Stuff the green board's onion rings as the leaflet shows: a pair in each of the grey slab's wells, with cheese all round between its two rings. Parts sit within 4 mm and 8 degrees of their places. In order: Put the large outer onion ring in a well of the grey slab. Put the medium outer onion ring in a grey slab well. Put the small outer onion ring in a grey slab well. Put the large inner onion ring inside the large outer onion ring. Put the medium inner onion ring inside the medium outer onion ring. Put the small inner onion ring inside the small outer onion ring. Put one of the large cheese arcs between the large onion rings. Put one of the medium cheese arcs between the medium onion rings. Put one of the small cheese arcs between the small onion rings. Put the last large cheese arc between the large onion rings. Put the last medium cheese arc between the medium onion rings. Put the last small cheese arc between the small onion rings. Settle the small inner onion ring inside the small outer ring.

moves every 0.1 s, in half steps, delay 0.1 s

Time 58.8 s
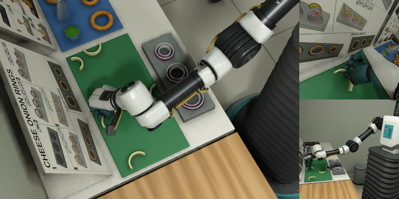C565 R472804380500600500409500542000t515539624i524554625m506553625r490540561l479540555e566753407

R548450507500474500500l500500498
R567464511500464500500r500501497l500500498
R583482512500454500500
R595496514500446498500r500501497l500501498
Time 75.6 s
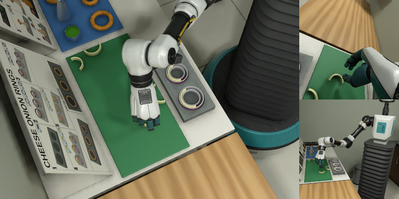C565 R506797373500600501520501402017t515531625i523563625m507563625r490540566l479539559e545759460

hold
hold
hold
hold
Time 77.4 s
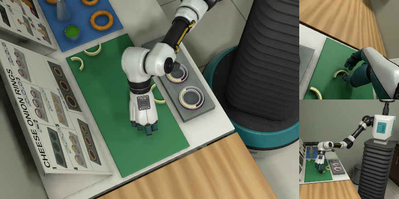C565 R505810373500600501517501401012t515534625i524561626m507560626r490540566l479539559e547761460

Rt500505500i500494500m500494500
Rt500505500i500494500m500495500
Rt500505500i500494500m500494500
Rt500504498i500498499m499499499
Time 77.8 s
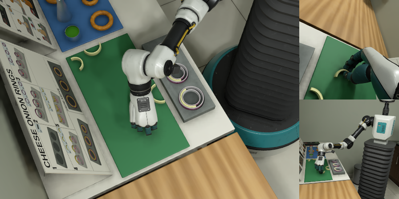C565 R505811373500600500517500401001t515538625i524554627m507554626r490540566l479539559e547761460

Rt501509496i499497497m499497497r500500498l500500498
Rt501513494i498495496m499496496r500500497l501500497
Rt502512496
Ri499494498m500495498r500500497l501501497
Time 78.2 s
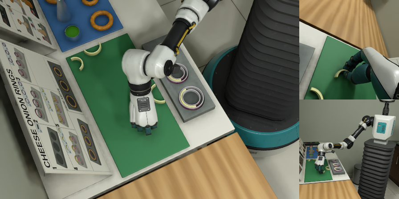C565 R505811373500600500517500401000t515540624i524555625m506555625r490540564l479539557e547761460

Rm500494498r500500497
Rt501510497i498493498l500500498
Ri498493497r500500497l500500498
hold
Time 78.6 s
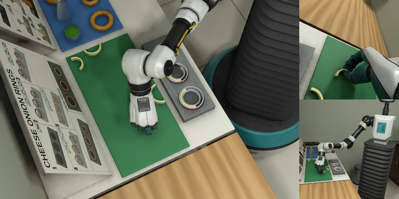C565 R505811373500600500517500401000t515540624i524554626m506554625r490540561l479540555e547761460

Rt501512496r500501497l500501498
hold
hold
R504468503r499501498l500501499
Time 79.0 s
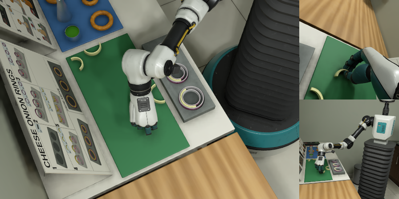C565 R505811373500600500517500401000t515540624i524554625m506554625r491541558l479540552e547761460

R503442507500504500500
R504430531500522502500
R510442565500542500500
R514464598500562500500
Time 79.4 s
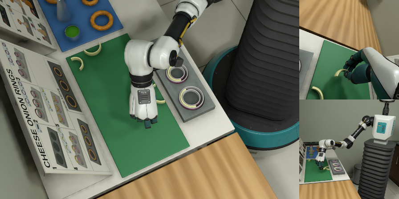C565 R506800379499600500503500400000t515540624i524554625m506554625r490542556l478541551e546764469

R516482617500576500500
R519496626498584500500
R521498626498586500500
R519498626500586500500
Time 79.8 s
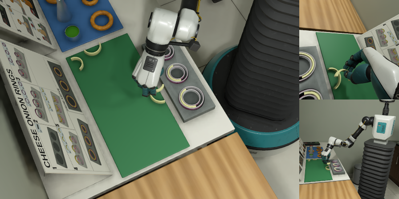C565 R509798403499600500451499413000t515540624i524554625m506554625r490542556l478541551e547767498

R517498625500586500500
R517498625500586500500
R516500619500582498500
R513512594502564498500
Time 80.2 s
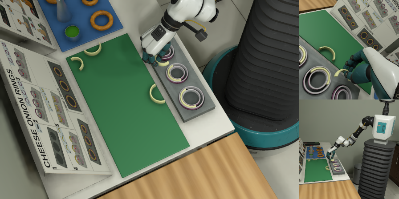C565 R512798428500600499411499454000t515540624i524554625m506554625r490542556l478541551e551764517

R508524563502542500500
R505522529502522500500
R502512511
hold
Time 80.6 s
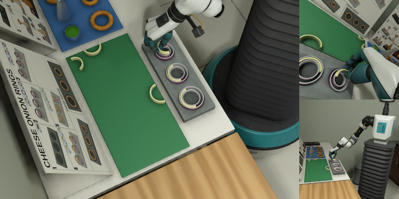C565 R512802436500600499404500472000t515540624i524554625m506554625r490542556l478541551e554764522

R500498498502500500500
hold
R502498498
R502500498
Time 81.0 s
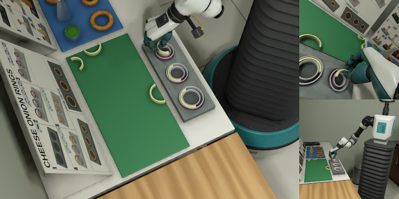C565 R512802436500600500404500472000t515540624i524554625m506554625r490542556l478541551e555765521

R501506496502504500500
R501510496
R501512496500504500500
R500508498t501506498i499496499m500497499r500501500
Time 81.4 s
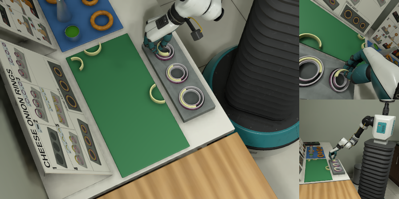C565 R512804436500600500403500474000t515540624i524554625m506554625r490542556l478541551e557767520

R502506498t500501500i500499500m500499500r500500499
Rt500498500i500502500m500502500r500499500
Rt500496500i500504500m500504500r500499500
Rt500494499i500507500m500507499r500499502l500499502
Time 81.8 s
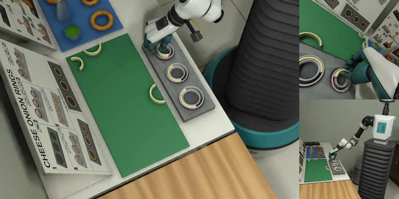C565 R512805436500600500403500475006t515536624i524557626m506557625r490541556l478541551e558767519

Rt500495500i500505500
Rm500503500r500499505l500498505
Rl500499503
hold
